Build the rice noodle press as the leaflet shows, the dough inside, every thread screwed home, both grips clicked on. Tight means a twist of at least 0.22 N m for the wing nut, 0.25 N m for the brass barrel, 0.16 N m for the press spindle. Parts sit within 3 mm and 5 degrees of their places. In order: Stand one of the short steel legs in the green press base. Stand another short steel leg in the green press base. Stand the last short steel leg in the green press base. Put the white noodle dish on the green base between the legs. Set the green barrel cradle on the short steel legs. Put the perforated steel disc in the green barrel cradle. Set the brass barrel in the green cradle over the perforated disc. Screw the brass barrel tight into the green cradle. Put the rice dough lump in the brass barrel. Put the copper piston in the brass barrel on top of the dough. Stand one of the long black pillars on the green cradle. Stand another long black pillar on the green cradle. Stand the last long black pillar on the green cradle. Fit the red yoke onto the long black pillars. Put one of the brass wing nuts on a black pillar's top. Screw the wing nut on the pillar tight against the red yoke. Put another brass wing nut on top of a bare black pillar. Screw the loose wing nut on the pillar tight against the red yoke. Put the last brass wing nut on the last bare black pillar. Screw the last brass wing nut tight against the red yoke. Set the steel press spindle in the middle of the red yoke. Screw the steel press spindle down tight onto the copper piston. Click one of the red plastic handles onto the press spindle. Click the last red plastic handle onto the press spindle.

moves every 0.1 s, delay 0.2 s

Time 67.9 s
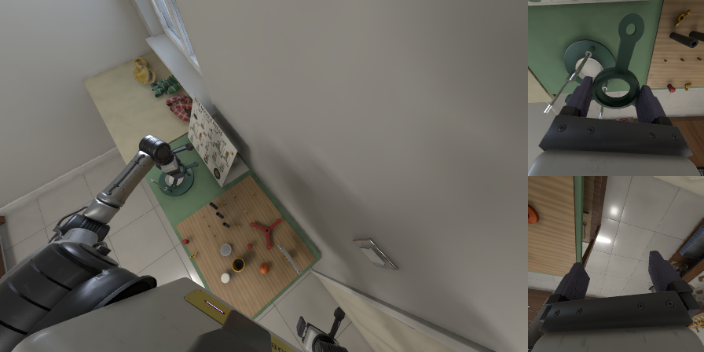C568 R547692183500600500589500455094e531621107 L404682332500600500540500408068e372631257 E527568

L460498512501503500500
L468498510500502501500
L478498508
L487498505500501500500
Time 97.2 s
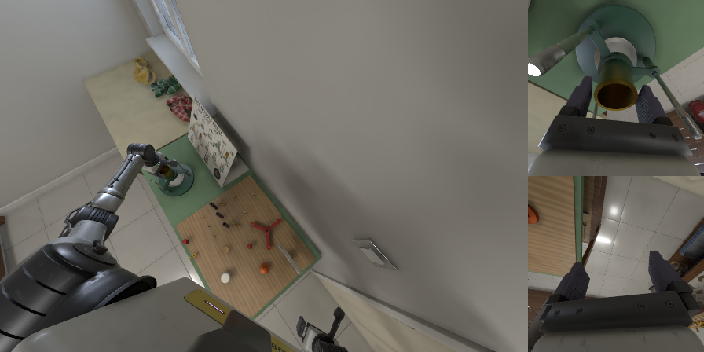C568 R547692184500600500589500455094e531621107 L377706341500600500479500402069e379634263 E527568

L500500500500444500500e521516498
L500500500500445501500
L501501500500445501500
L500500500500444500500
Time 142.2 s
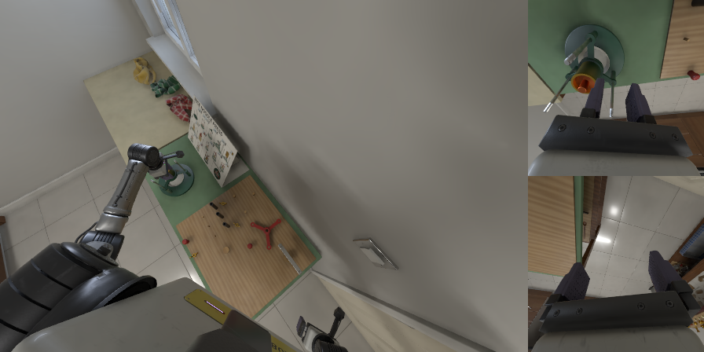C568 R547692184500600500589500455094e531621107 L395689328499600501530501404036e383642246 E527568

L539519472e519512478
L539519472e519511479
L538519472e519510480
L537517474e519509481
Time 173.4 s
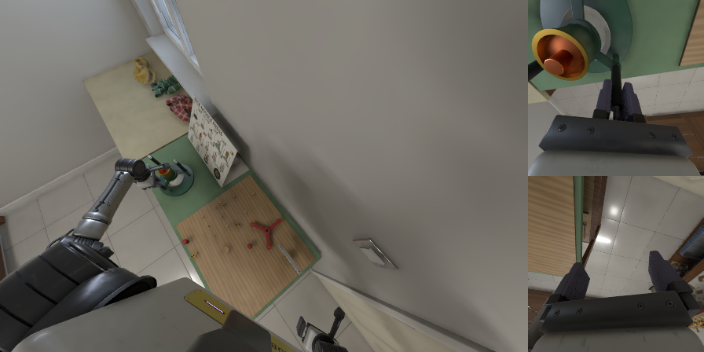C568 R547692184500600500589500455094e531621107 L373702322500600500529500404016e372634243 E527568

hold
hold
hold
hold
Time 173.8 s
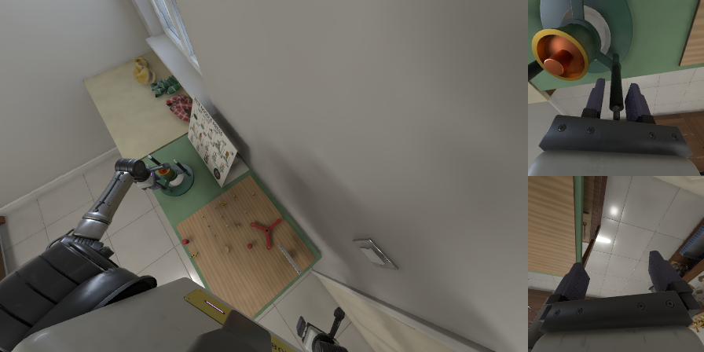C568 R547692184500600500589500455094e531621107 L373702322500600500529500404034e372634243 E527568

L500489500
L500476500
L501462501
L507457500500499500512
L525469500500498500500e499499498
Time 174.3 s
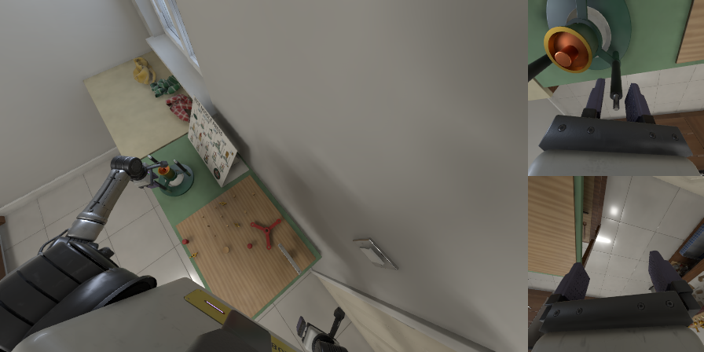C568 R547692184500600500589500455094e531621107 L373696322500600500529500404034e371632242 E527568

L543487498499497500500e510510501
L555502498499497499500e517517504
L555508498500497500500e521519505
L553512498500496500500e523521506
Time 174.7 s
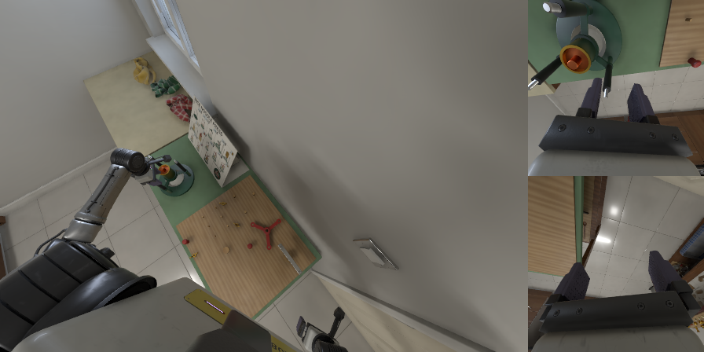C568 R547692184500600500589500455094e531621107 L386685321500600500532500405046e370631241 E527568

L554514498500496500500e525521506
L554515496500496500500e527521505
L553515494500496499500e529521503
L552515490500496499500e530520500
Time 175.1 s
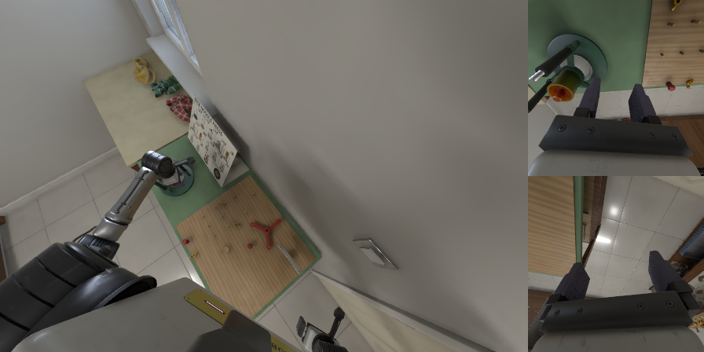C568 R547692184500600500589500455094e531621107 L409690321500600500538500407046e379640244 E527568

L552515488500497500500e531519498
L551515485500497500500e531517495
L550515482500496500500
L548515479500496500500
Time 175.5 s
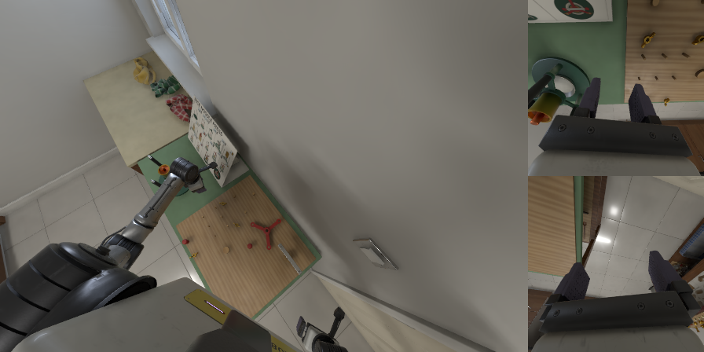C568 R547692184500600500589500455094e531621107 L432697316500600500543500410046e392648244 E527568

L547516476500496500500
L545516473500496500500
L544516471500496500500
L542515468500496499500e529508478
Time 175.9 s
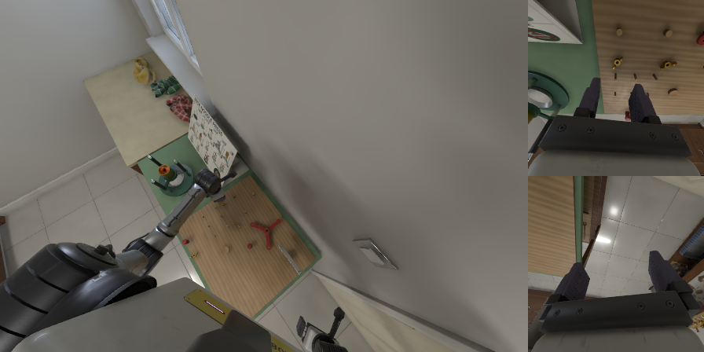C568 R547692184500600500589500455094e531621107 L453703307500600500548500412046e405655240 E527568

L541515467500496499500e528507476
L540515465500497500500e527505476
L539514465500497500500
L540514465500496500500
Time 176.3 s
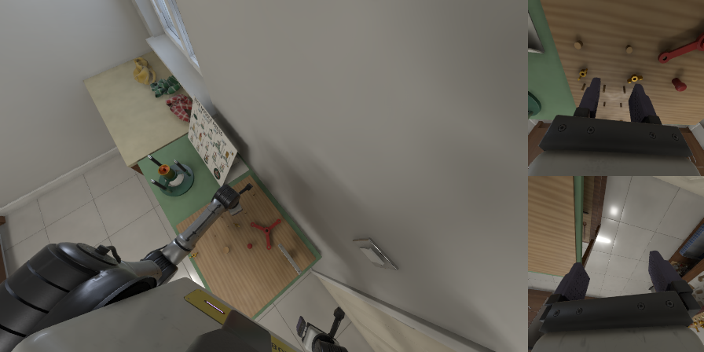C568 R547692183500600500589500455094e531621108 L471710293500600500553500415046e418658232 E527568

L539515465500496500500
L538514466500497500500
L535513468500497500500
L530511473500497500500
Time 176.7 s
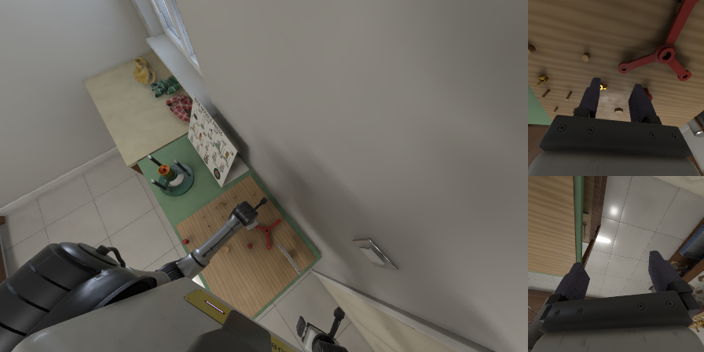C568 R547692184500600500589500455094e531621107 L488716278500600500558500419046e429659223 E527568

L524509479500498500500
L516506486500498500500
L510503491
L504501496
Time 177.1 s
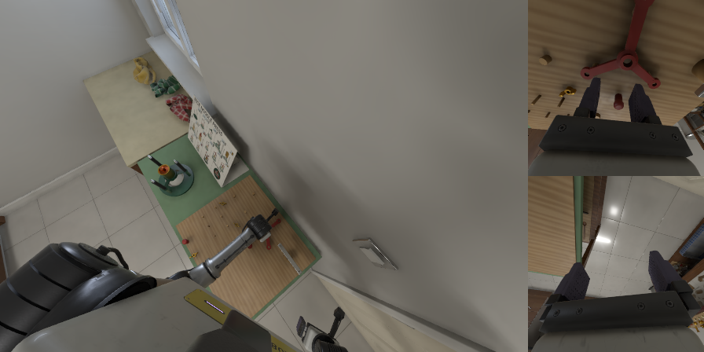C568 R547692184500600500589500455094e531621107 L500721268500600500561500421046e438658217 E527568

hold
hold
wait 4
L506507504
L511514508
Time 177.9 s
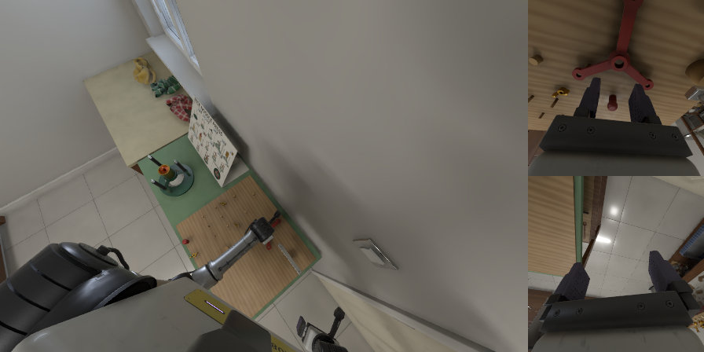C568 R547692184500600500589500455094e531621107 L502721266500600500562500421046e440658215 E527568

L514517511501500499500
L511518509
L506516504
L502511502
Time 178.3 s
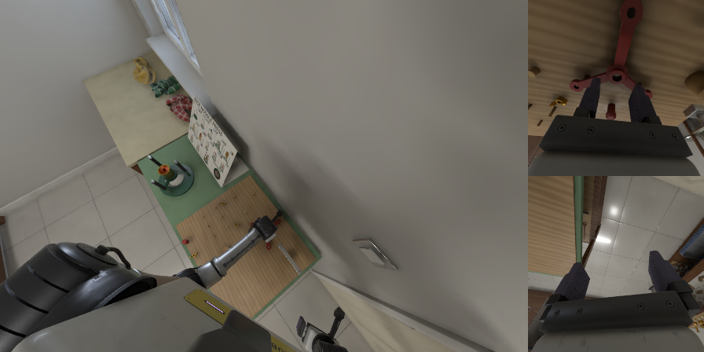C568 R547692184500600500589500455094e531621107 L506726269500600500562500421046e444659219 E527568

L500506500
hold
hold
L500500500500500500470
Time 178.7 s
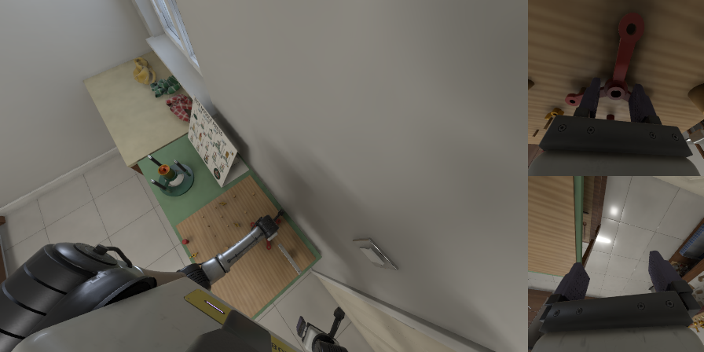C568 R547692184500600500589500455094e531621107 L507732270500600500562500421046e446659222 E527568

hold
hold
hold
hold
L500500500
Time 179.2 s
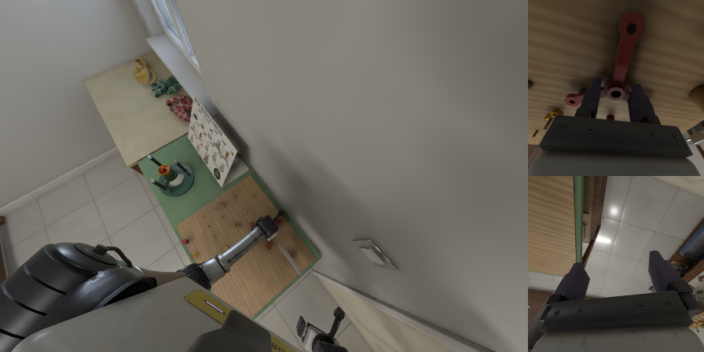C568 R547692184500600500589500455094e531621107 L507732270500600500562500421040e446659222 E527568

hold
hold
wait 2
L500490500
L500477500
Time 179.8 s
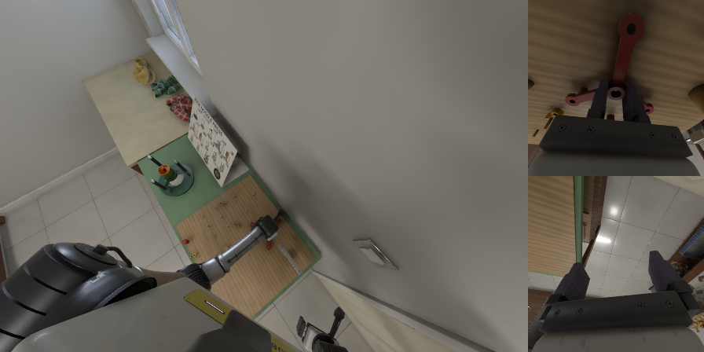C568 R547692184500600500589500455094e531621107 L507731270500600500562500421026e446659222 E527568

L500462500
L500452501
L497448503
L491451506
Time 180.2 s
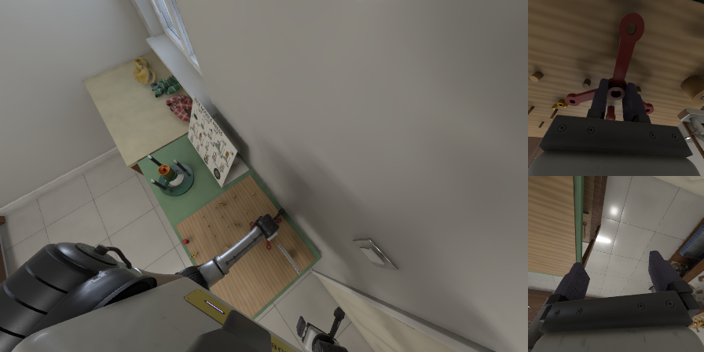C568 R547692184500600500589500455094e531621107 L507722270500600500562500421026e445659220 E527568

L476463513500502500500
L462475521500503501500
L454484526500503501500
L454489526500503500500
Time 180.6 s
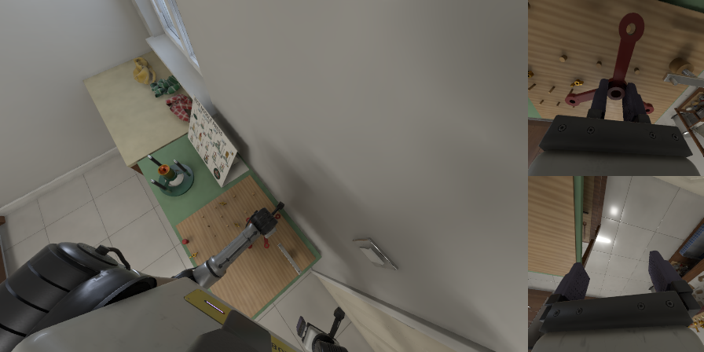C568 R547692183500600500589500455094e531621107 L502703273501600500561500421026e441659218 E527568

L453491526500504500500
L453490526500504500500
L453489527500503500500e471497513
L453490527500503501500
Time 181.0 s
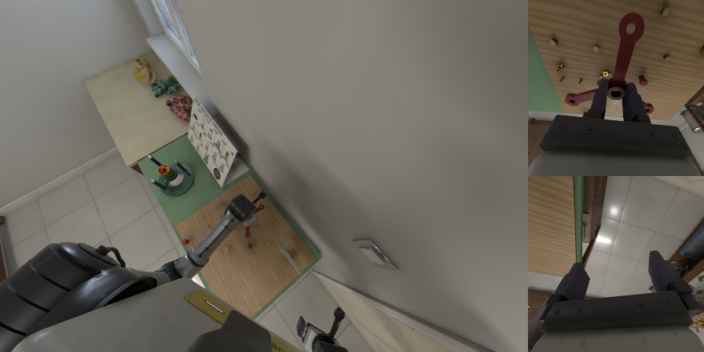C568 R547692183500600500589500455094e531621107 L482697283500600500556500417026e427659223 E527568

L453490526500503501500
L453490526500503500500
L453490526500503500500
L453490526500503501500
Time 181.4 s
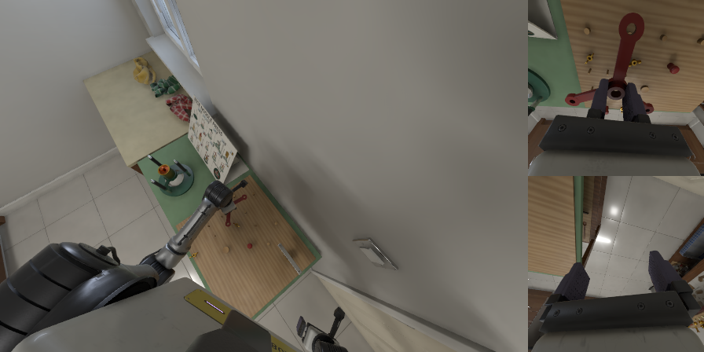C568 R547692184500600500589500455094e531621107 L462693295500600500552500415026e414657229 E527568

L453490526500503501500e473490514
L453490526500504500500e474489513
L453490526500504500500
L453489526500503500500
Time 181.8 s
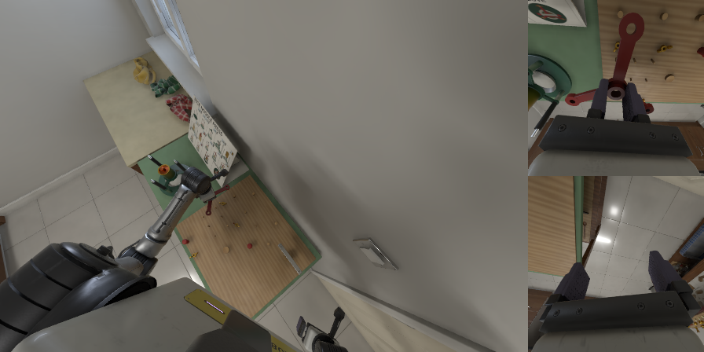C568 R547692184500600500589500455094e531621107 L442689306500600500548500412026e401653236 E527568

L453490526500503500500
L453491526501503501500
L452492527501503501500e480486515
L452493526500503500500
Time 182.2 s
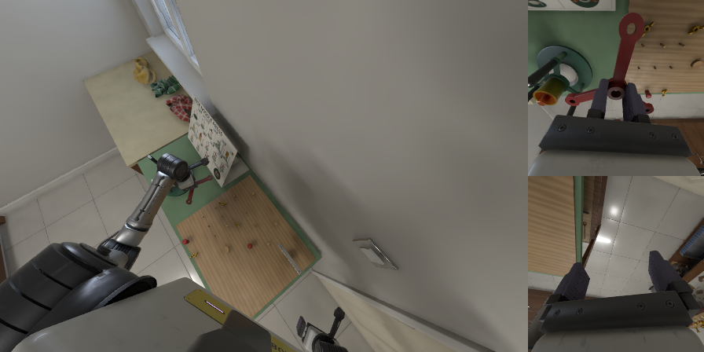C568 R547692184500600500589500455094e531621107 L421685317500600499543499410026e390647242 E527568

L453495526500503500500
L453496526500503501500
L455497525500503500500
L458497524500503500500
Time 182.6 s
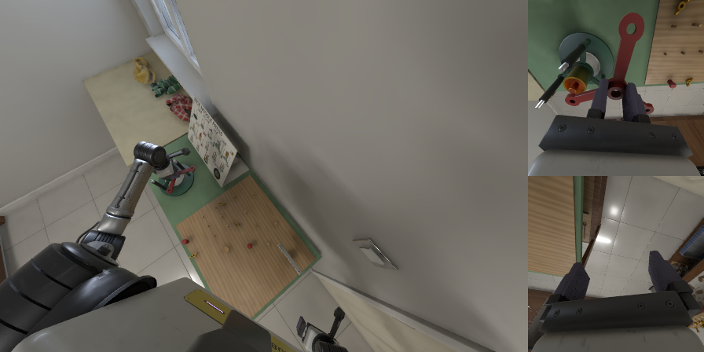C568 R547692184500600500589500455094e531621107 L401682328500600500539500408026e381640249 E527568

L464497520501503501500
L471497516501502501500e496492513
L481499510500501500500
L489499506
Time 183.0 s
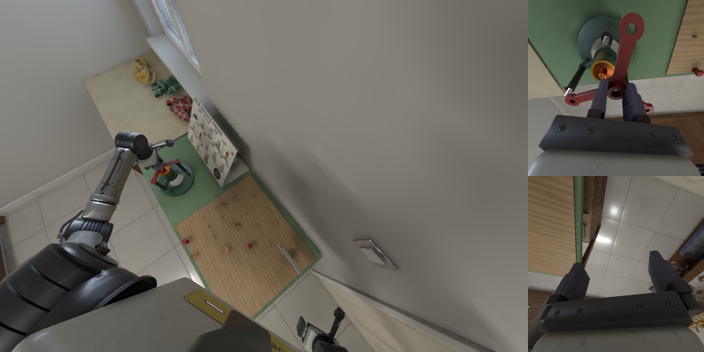C568 R547692184500600500589500455094e531621107 L383681338500600500535500406026e376634257 E527568

L495499503
L498499501
hold
hold
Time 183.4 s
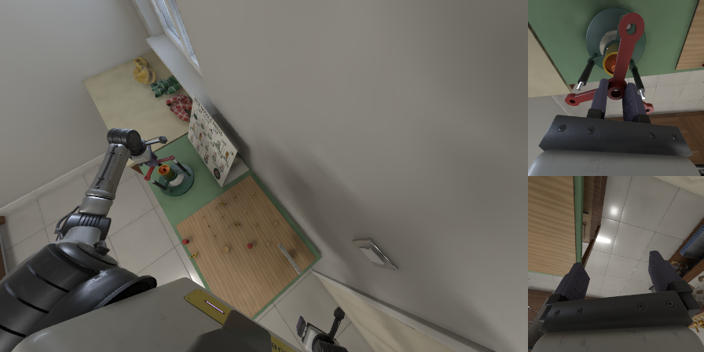C568 R547692184500600500589500455094e531621108 L377681341500600500534500406026e375632259 E527568

L500499500500501500500
hold
L500499500500500500500
hold
hold
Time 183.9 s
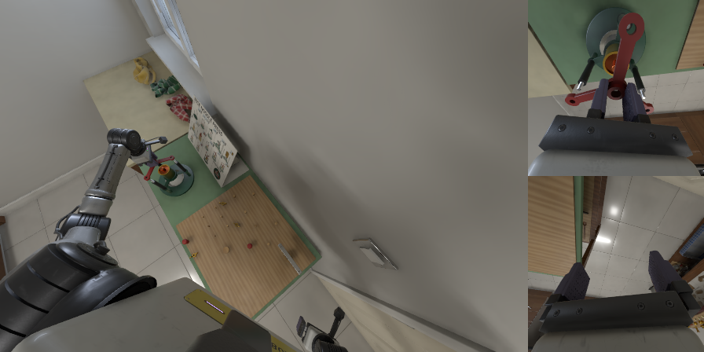C568 R547692184500600500589500455094e531621107 L377681341500600500533500406026e375632259 E527568

L500507501
L500514501
L500514500
L500511500
L500511501
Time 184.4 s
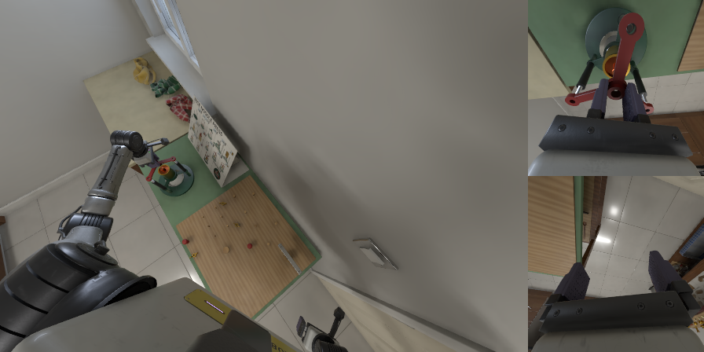C568 R547692184500600500589500455094e531621107 L377685341500600500533500406026e376633260 E527568

L500513500
L500512500
L500508500
L500504501
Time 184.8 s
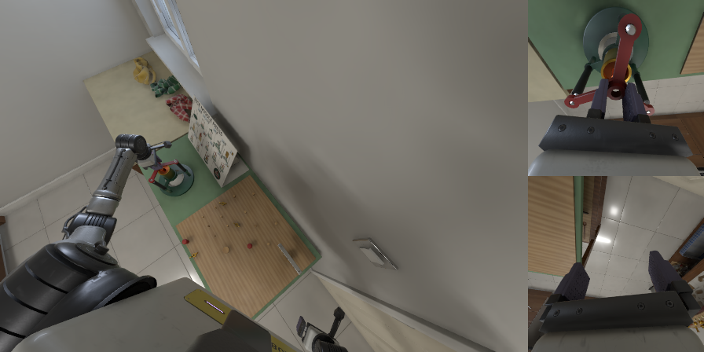C568 R547692184500600500589500455094e531621107 L377691341500600500533500406026e377634260 E527568

hold
hold
L500499500
hold
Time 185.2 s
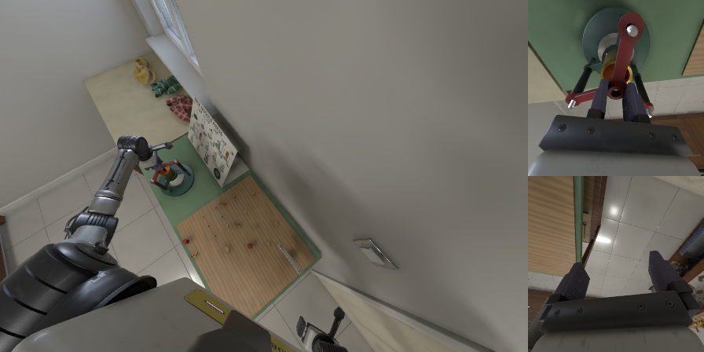C568 R547692184500600500589500455094e531621108 L377692341500600500533500406026e378635260 E527568

hold
L500499501
L500500501500500500516
hold
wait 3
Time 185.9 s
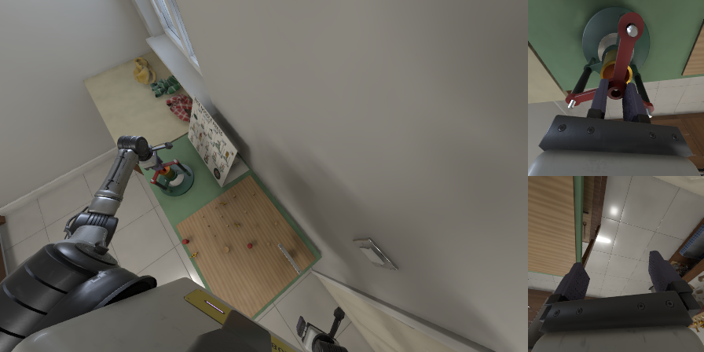C568 R547692184500600500589500455094e531621108 L377692341500600500533500406027e378635260 E527568

hold
hold
hold
L501490496
L503481490500499499484
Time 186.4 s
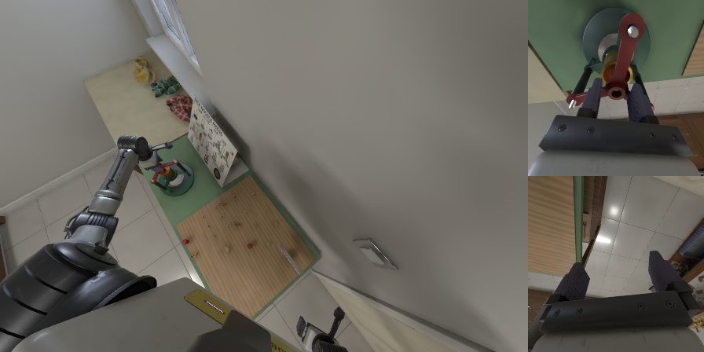C568 R547692184500600500589500455094e531621107 L377692341500600500533500406042e378635260 E527568

L509481476500498499500
L517488460500497500500
L522497450500497500500
L522503447499496500500
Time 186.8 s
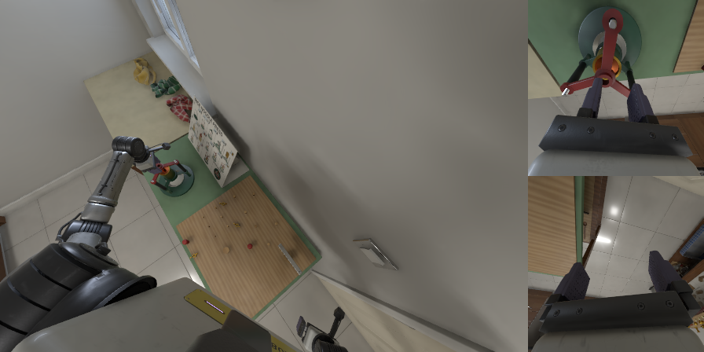C568 R547693184500600500589500455094e531621107 L380686334500600500535500406037e376634255 E527568

L521509449499496500500e508509451
L521515450500497499500e512509451
L521521451500497499500e514507453
L520525452499496500500
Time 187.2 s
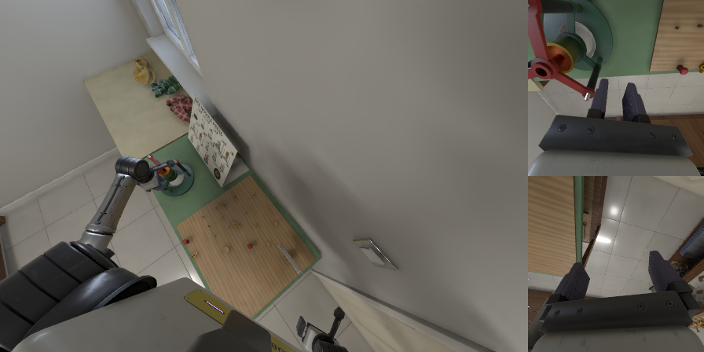C568 R547692184500600500589500455094e531621107 L389688312500600500540500408026e376637234 E527568

L519526453500496500500
L519526453500497500500
L519526453500497500500
L520526454500497500500e523498460
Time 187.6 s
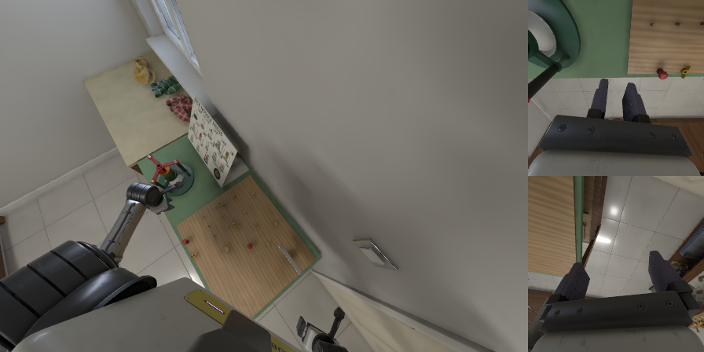C568 R547692184500600500589500455094e531621107 L398698292500600501545500411026e383639214 E527568

L520526454500496500500
L519526454500496499500
L519526454500497499500
L519526454500497500500
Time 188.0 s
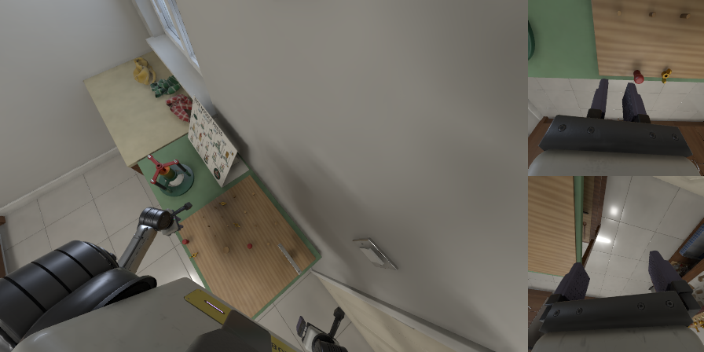C568 R547693184500600500589500455094e531621108 L406710272500600501550500413026e392638197 E527568

L519525455500497500500
L517523458500497500500e525493474
L514520464499497500500e523494479
L512516472
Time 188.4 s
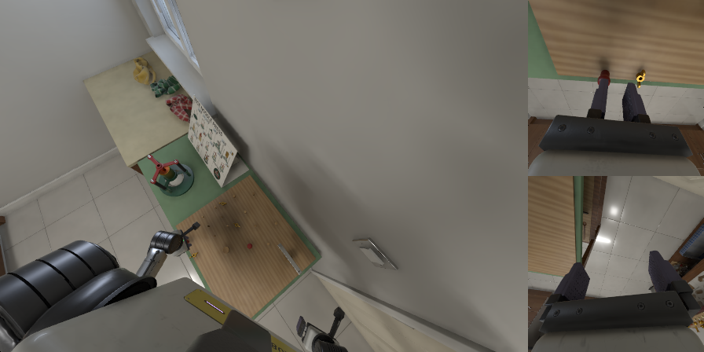C568 R547693184500600500589500455094e531621108 L414721253501600501553500415026e401635183 E527568

L508510481500499500500
L505506488
L502503494500499500500
hold
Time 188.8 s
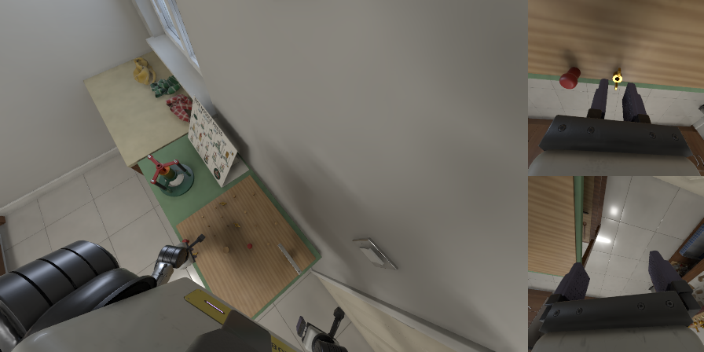C568 R547693184500600500589500455094e531621108 L419727242501600500556500417026e409633176 E527568

hold
hold
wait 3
L499508502500499500500
L499516503500498501500
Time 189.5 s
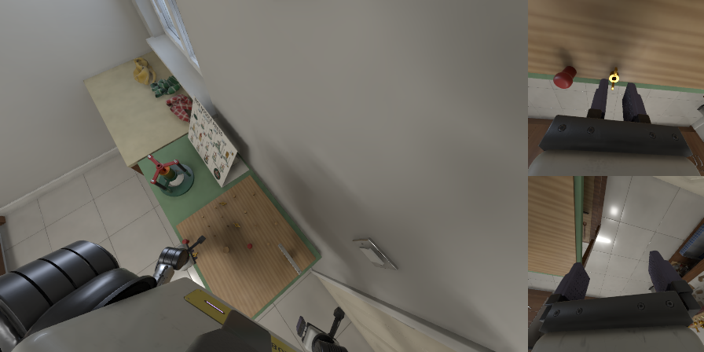C568 R547693184500600500589500455094e531621108 L419727241501600500556500417026e410633175 E527568

L500519502
L500518501
L499514500
L500509500
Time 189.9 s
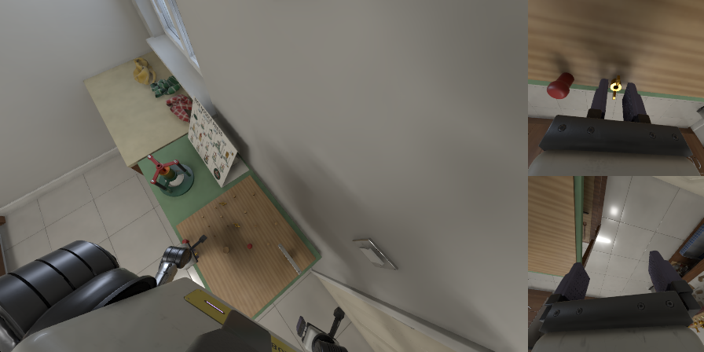C568 R547693184500600500589500455094e531621107 L419734241500600500558500418026e411635178 E527568

hold
hold
L500500500500500500483
hold
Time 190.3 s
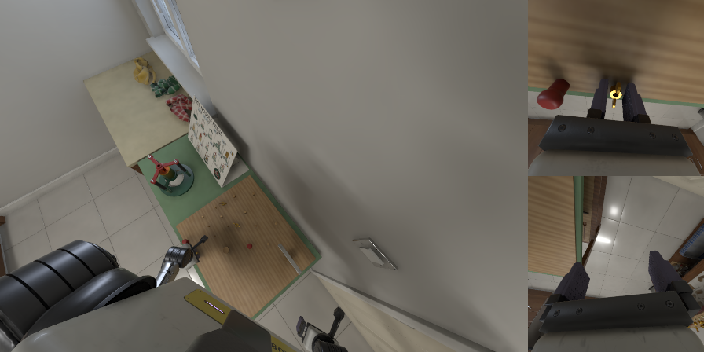C568 R547693184500600500589500455094e531621108 L419737241500600500558500418026e412637180 E527568

hold
hold
hold
hold
hold
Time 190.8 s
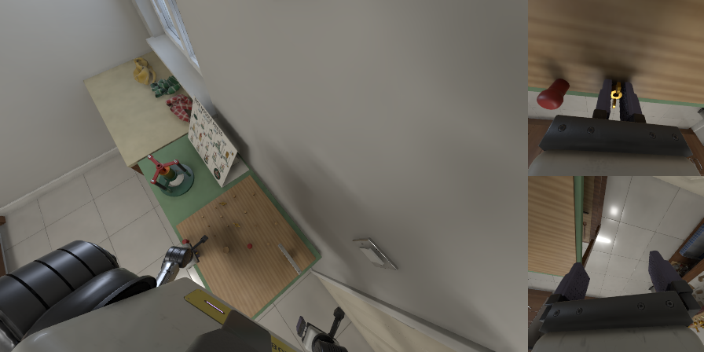C568 R547693184500600500589500455094e531621108 L419737241500600500558500418016e412637180 E527568

hold
L499489502
L497477505
L491470516e490494497
L486468528e485499506
L482468538e480504515
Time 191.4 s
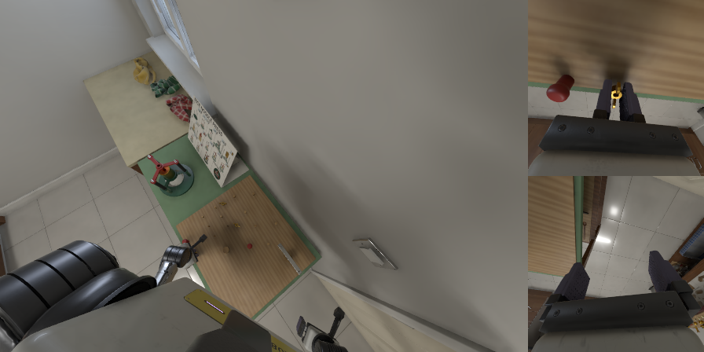C568 R547693184500600500589500455094e531621108 L418732242500600500558500418016e410635179 E527568

L479471542e477506522
L479473543e477507526
L479473544e478507529
L478473544e478507531
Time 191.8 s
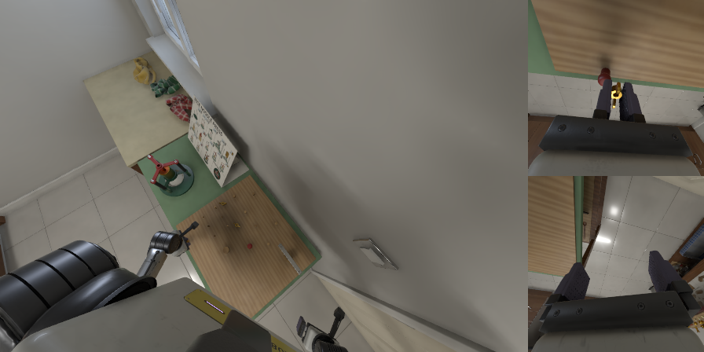C568 R547692184500600500589500455094e531621107 L411719257500600500558500418016e402636184 E527568

L478473544
L478474543
L478474543
L478473543
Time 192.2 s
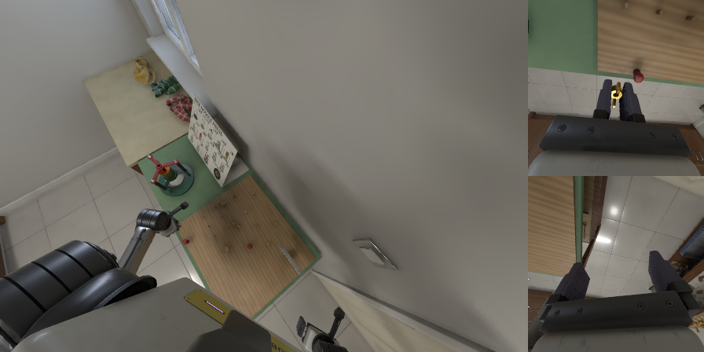C568 R547693184500600500589500455094e531621107 L402707276500600500558500418016e393639197 E527568

L479473544
L479473544e485501539
L478474543
L478477544
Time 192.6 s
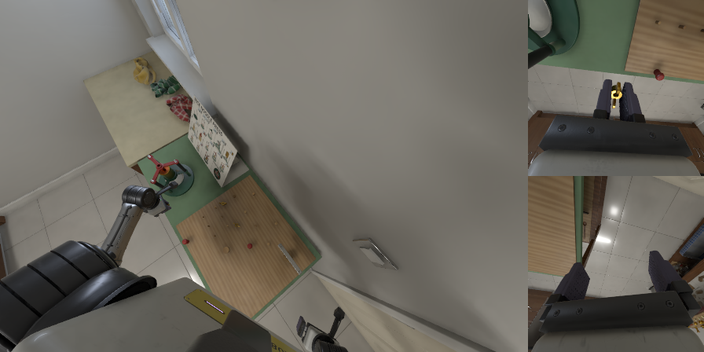C568 R547692184500600500589500455094e531621107 L392696294500600500558500418016e384640213 E527568

L477480546
L477487547
L476493548
L476497549
